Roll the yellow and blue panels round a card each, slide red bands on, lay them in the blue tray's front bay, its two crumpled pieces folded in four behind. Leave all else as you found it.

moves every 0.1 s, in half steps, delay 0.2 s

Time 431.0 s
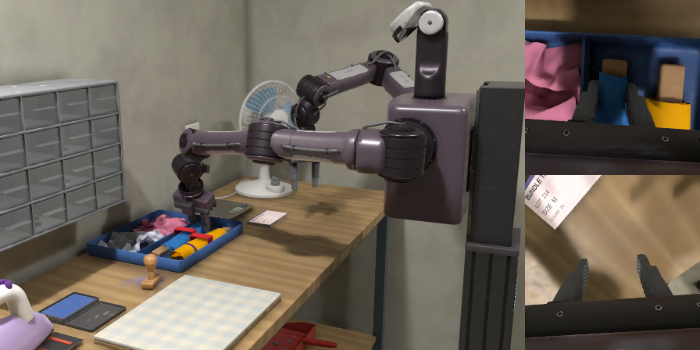C514 R533620680500600500591500542057e595536718 L458646662511591539589509455031e506567583

hold
hold
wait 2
L504500498502498500515
hold
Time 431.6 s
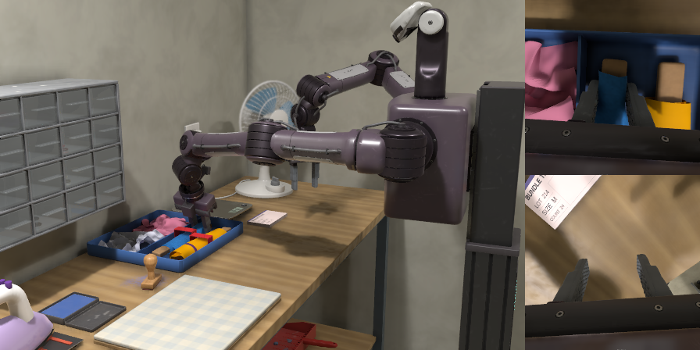C514 R533621680500600500591500542057e595536718 L458646661511591539589509454031e506568583

hold
hold
hold
hold
hold
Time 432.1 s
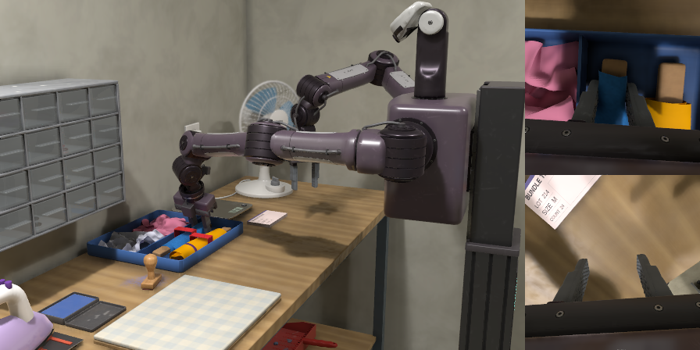C514 R533621680500600500591500542057e595536718 L458646662511591540589509455031e506568582

hold
hold
hold
hold
hold
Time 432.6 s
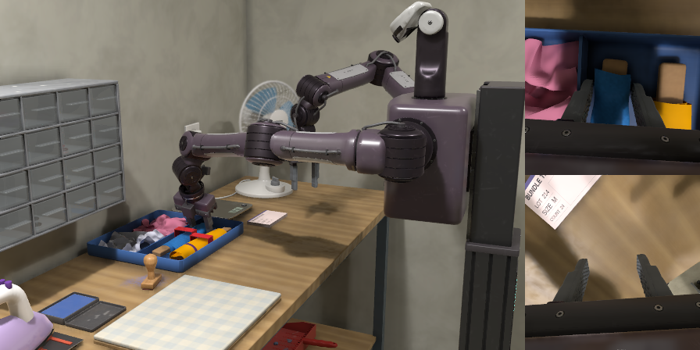C514 R533620680500600500591500542057e595536718 L458647662511591540589509455046e506568582

L503490494
L503476492
L501458490
L501448488
L499454488500494500500
